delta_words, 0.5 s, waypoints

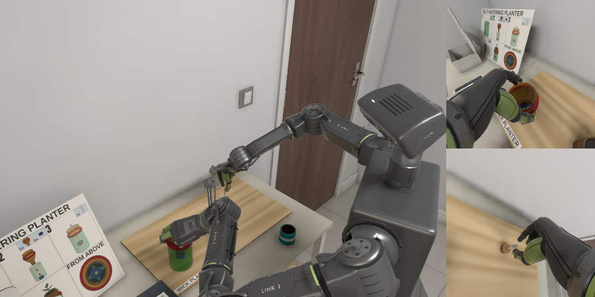R 18 890 1181, 6 100 5, -49 -1 87, 10, tips 15 29 124, 15 64 126, 6 43 74, -10 40 66, -21 39 60. L -126 842 863, -21 86 47, 94 4 35, 83, tips 15 2 124, 24 -96 126, 7 -97 126, -10 -42 59, -22 -41 53. Base. Camera 982, 1 52 85, 100 -1 0

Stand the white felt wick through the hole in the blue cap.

R down 8 close 10t499508500i501488500m500500500r500500500l500500500 L right 1 up 23 near 6 open 8t500505500i500496500m500497500r500501506l500501504 B500500500
